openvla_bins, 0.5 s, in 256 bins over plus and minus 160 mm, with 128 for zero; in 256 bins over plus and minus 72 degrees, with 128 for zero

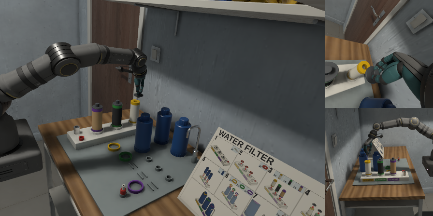R -119 -81 1095, -12 92 38, 20 -36 91, 11, tips 12 27 104, 20 51 105, 5 51 106. Base. Camera 608, 12 -91 -39

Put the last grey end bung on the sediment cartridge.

119 138 151 128 128 128 0 128 128 128 128 128 128 128 128 128 128 128 128
